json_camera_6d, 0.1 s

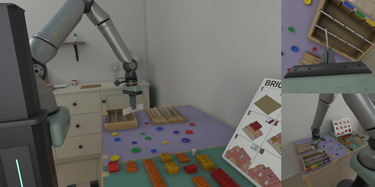R -40 73 1035, 7 98 21, -67 -11 74, 2. Base. Camera 369, -6 -98 -21
{"arm": {"position": [-0.040, 0.073, 1.035], "rotation": [-0.741, 0.188, -0.645, -0.668, -0.112, 0.735], "gripper": 0.002}, "base": [0.000, 0.000, 0.000]}

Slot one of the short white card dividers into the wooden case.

{"arm": {"position": [-0.054, 0.075, 1.026], "rotation": [-0.836, 0.167, -0.522, -0.544, -0.139, 0.827], "gripper": 0.000}, "base": [0.000, 0.000, 0.000]}
